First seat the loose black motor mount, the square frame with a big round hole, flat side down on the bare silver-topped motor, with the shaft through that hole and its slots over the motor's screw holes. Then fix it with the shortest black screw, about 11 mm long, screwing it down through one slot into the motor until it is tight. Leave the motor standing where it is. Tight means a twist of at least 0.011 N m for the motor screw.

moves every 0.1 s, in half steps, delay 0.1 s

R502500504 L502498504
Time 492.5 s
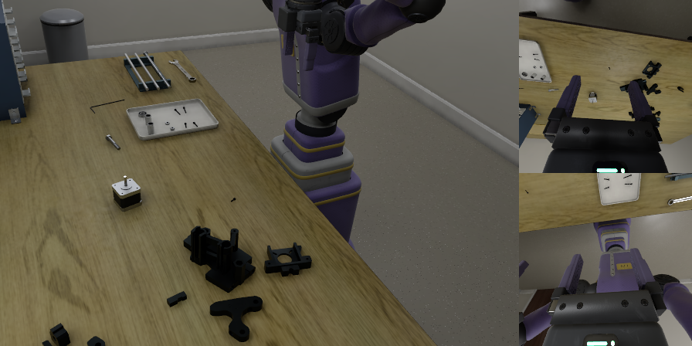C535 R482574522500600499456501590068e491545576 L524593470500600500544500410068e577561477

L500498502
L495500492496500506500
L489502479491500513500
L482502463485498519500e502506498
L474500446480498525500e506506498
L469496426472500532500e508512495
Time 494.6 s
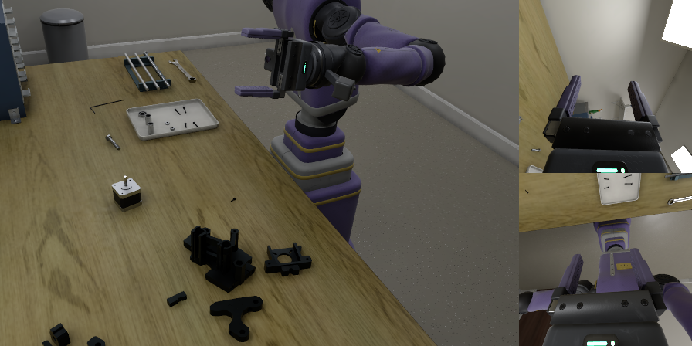C535 R482574522500600499456501590068e491545576 L498570410411481458501408540068e581589468

L490568533428532443500e481522489
L498590526438530436500e477518489
L511606517447528431500
L527614508457526427500
L540610499467522426500e475514490
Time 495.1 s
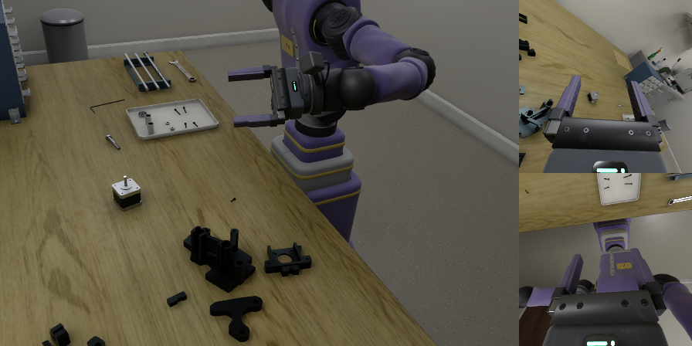C535 R482574522500600499456501590068e491545576 L497593416403521489481456588068e576593466

L554604494475518427500e475510490
L566592492481516429500e475510490
L572576491486512433500e477508491
Re499508490 L574558491490506441500e482494493
L570544493495504448500e482492493
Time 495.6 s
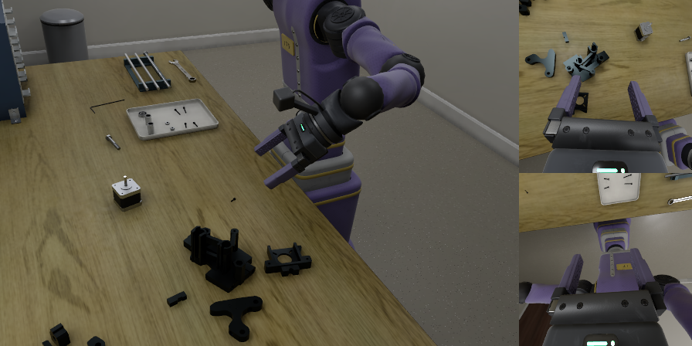C535 R482574522500600500456501590068e490545576 L511618413430571493478488597068e573594465

L568532494497502452500e480496493
L556522498500500462500e482498493
R500500504 L542512501500500472500e484498493
L528506502501500482500e486498495
L514502503499498490500e488500495
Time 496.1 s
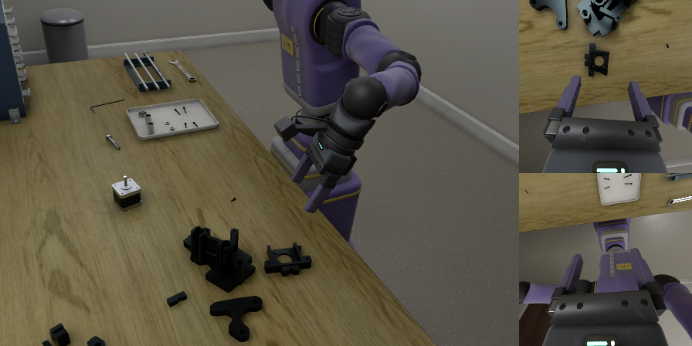C535 R482574522500600500456501590068e490545576 L528626410464593492477499597068e570592464

Le490500497
L500498504500500500500
hold
hold
hold
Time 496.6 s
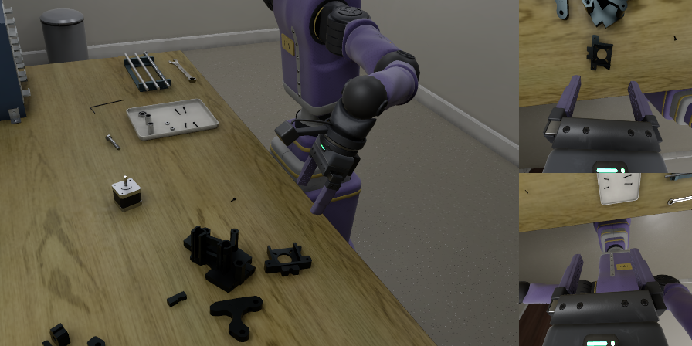C535 R482574522500600500456501590068e490545576 L529627410467594492477500597068e570592464

hold
L503496508
L503496510
hold
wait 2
R500504504e485518489 L500502504
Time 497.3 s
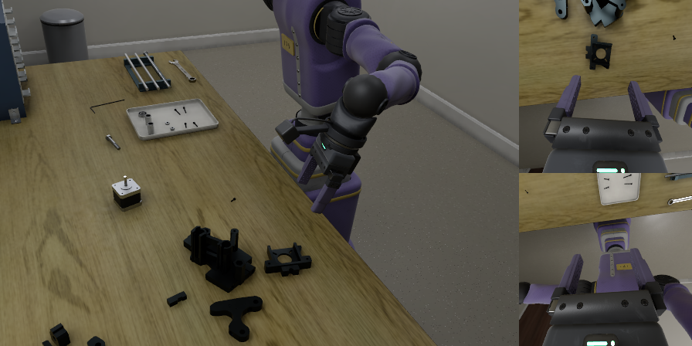C535 R482574522500600500456501590068e490545576 L529627411467594492477500597068e571592464

R500520502e463546484 L500516504e490524497
R500536502e453570481 L500534504e490542497
R500546504e453580479 L500546504e492548497
R500548504e461580479 L502548504e494548496
R502542504e475566484 L502542504e494546496
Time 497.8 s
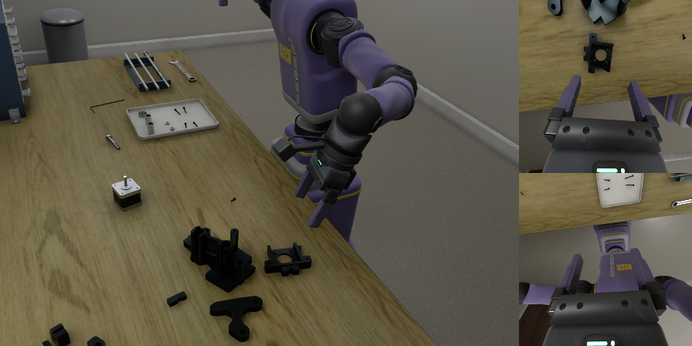C535 R481583522500600500456501590068e481558574 L529635411467594493477500597068e571599464

R504532506e491546489 L502528506e494542496
R504514506e503526490 L502510506e492532497
hold
hold
R502500504
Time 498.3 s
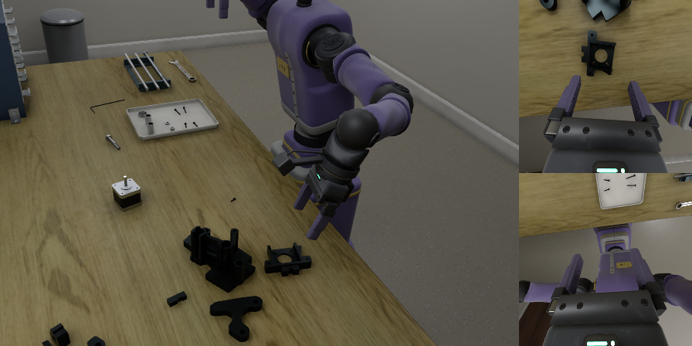C535 R482588522500600500456501590068e478568572 L529640411467594492477500597068e571608464

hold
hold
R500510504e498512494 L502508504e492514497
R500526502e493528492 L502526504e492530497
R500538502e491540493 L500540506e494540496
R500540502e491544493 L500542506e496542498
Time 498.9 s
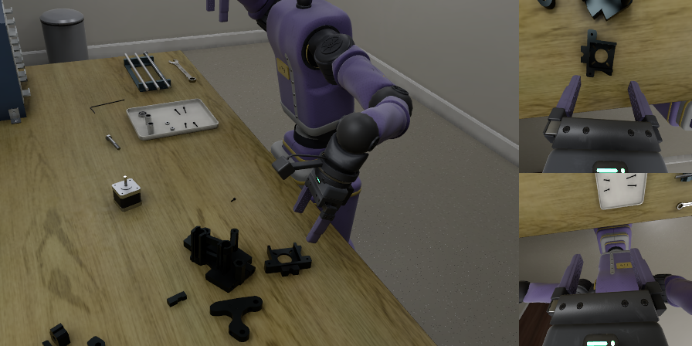C535 R481592522500600500456501590068e476573572 L529645411467594492477500597068e571612463

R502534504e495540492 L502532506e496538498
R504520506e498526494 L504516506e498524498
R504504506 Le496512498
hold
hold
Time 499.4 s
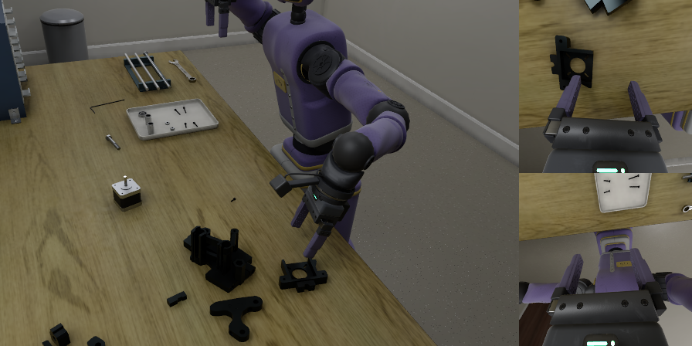C535 R482598522500600500456500590068e476578572 L529650411467594492477500597068e571617463

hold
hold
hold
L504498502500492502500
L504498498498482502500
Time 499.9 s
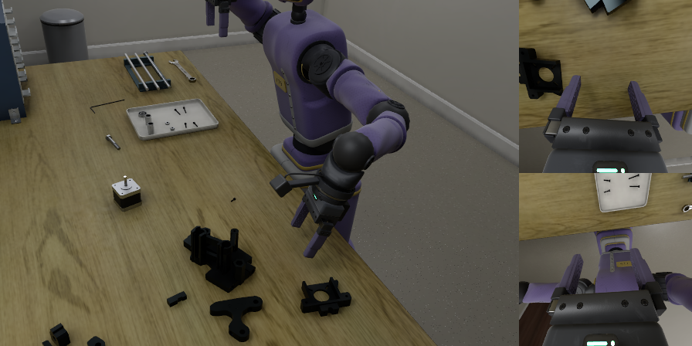C535 R482598522500600500456500590068e476578572 L529650410467594492476500597068e571617463

L505498492498468502500
L507498484496456504500
L507498480496448506500
L509498479496444506500
L509496479494444504500
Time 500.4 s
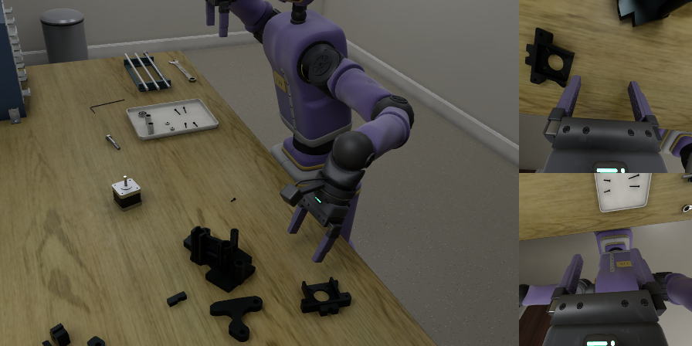C535 R482598522500600500456500590068e476578572 L530650406468593480446500584068e573615464

L509496479494446504500
L511496479494444504500
L511498479494444502500
L511498479494444502500
L511496481494444502500
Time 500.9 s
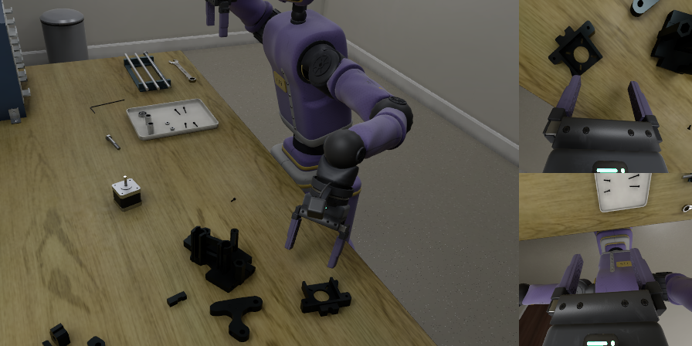C535 R482598522500600500456500590068e476578572 L532650399481590461410500544068e572616464

L511496481494444500500
L511496481494444500500
L511498483494448500500
L511498485494452498500
L509496491494464498500
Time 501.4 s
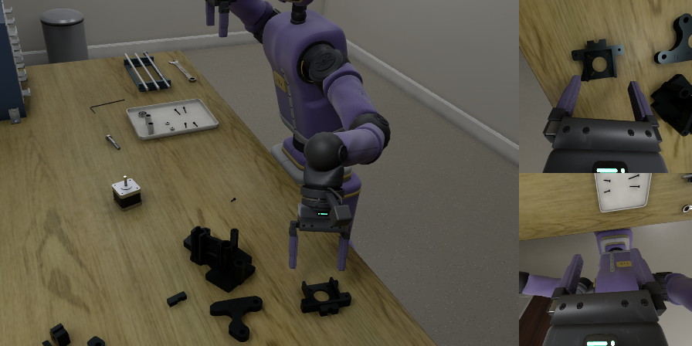C535 R482598522500600500456500590068e476578572 L535649391505588452401500489068e559624461

L506496496496476498500
hold
hold
hold
hold
hold
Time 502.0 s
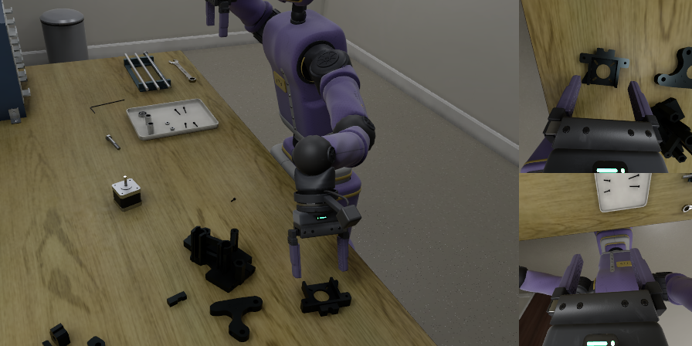C535 R482598522500600500456500590068e476578572 L535649390513587452403500474068e555624460

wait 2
L506506502
L510514497
L510522495
L508526497
L504522502
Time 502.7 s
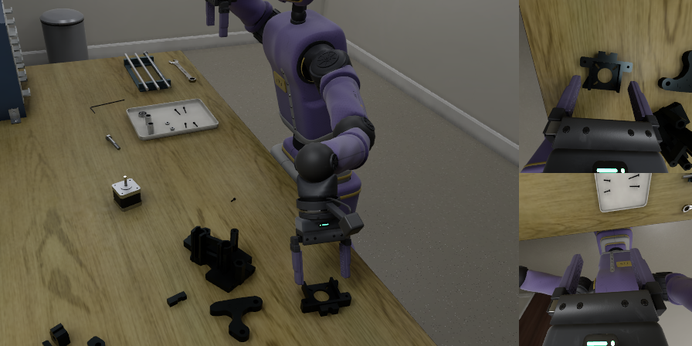C535 R482598522500600500456500590068e476578572 L537652388513587452403500474068e555624460

L502514506
hold
L502500506
hold
hold
L500498506500502500460
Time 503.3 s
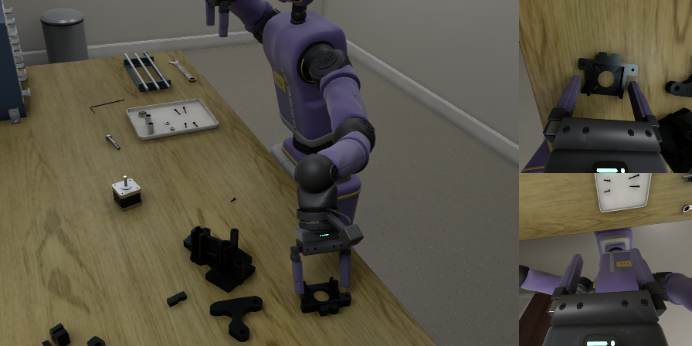C535 R482598522500600500456500590068e476578572 L537656388513587452403500474068e556626461

L500498506500502500460
L502498506500500500460
L502498506500498500460
L502498506500500500490
L502498506498500500490
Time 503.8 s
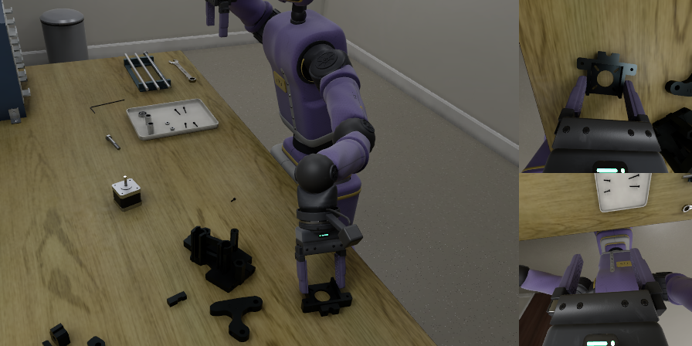C535 R482598522500600500456500590068e476578572 L537656388513587452403500474052e556626460

L502498506498500500490
hold
hold
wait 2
L499490512
L495484520
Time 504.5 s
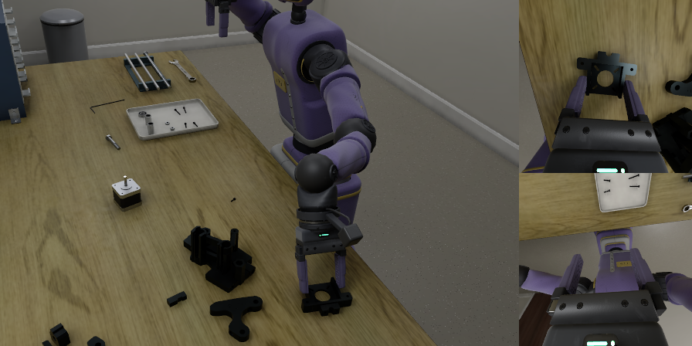C535 R482598522500600500456500590068e476578572 L537656388513586451403500475052e557626461

L486484537
L479488553
L474494566
L475500570
L480508557
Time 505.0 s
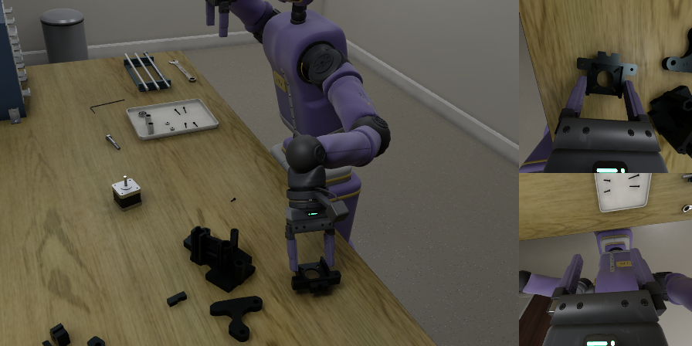C535 R482598522500600500456500590068e476578572 L532653398513586451403500475052e564624462

L487514543
L494514524502500502500
L499508512
L502504506
hold
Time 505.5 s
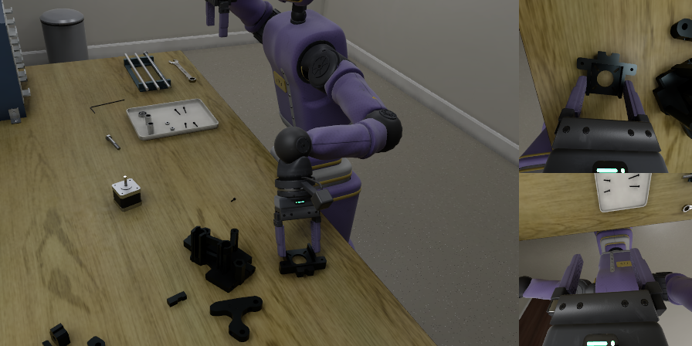C535 R482598522500600500456500590068e476578572 L528656407513587452403500475052e569622463

hold
hold
L502498504500500500516
hold
hold
hold
